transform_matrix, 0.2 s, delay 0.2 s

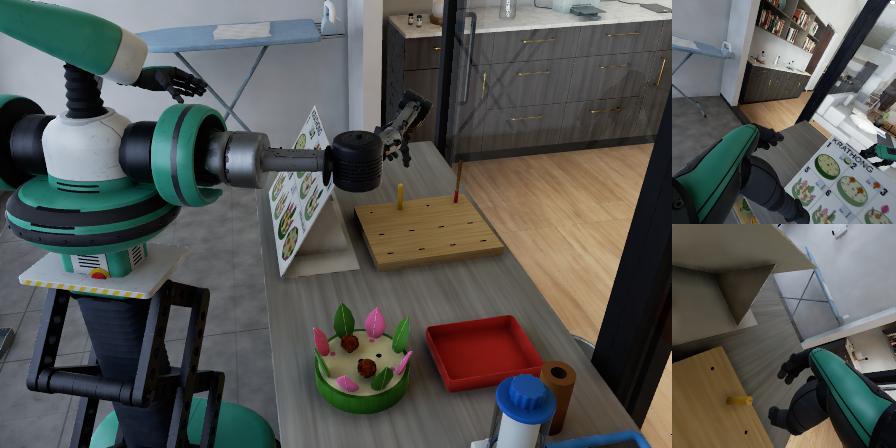R 499 -549 173, 20 -21 -96, 72 70 0, 40, tips 15 19 124, 24 74 125, 7 74 125, -10 40 66, -21 39 59. L 503 8 324, -12 -85 -51, -99 13 2, 96, tips 15 12 123, 21 -106 124, 4 -106 125, -13 -107 122, -28 -104 102. Base. Camera -894 -682 867, 82 18 -54, 20 -98 -3
right matrix: -0.666 0.719 0.201 0.499 0.689 0.695 -0.205 -0.549 -0.287 0.001 -0.958 0.173; gripper: 0.040; thumb: 0.015 0.019 0.124; index: 0.024 0.074 0.125; middle: 0.007 0.074 0.125; ring: -0.010 0.040 0.066; little: -0.021 0.039 0.059
left matrix: -0.048 -0.992 -0.118 0.503 -0.512 0.126 -0.850 0.008 0.858 0.020 -0.514 0.324; gripper: 0.096; thumb: 0.015 0.012 0.123; index: 0.021 -0.106 0.124; middle: 0.004 -0.106 0.125; ring: -0.013 -0.107 0.122; little: -0.028 -0.104 0.102
base: 0.000 0.000 0.000

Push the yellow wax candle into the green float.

right matrix: -0.660 0.725 0.199 0.489 0.695 0.689 -0.207 -0.557 -0.287 0.002 -0.958 0.153; index: 0.024 0.075 0.125
left matrix: -0.049 -0.992 -0.117 0.502 -0.512 0.125 -0.850 0.008 0.858 0.018 -0.514 0.325
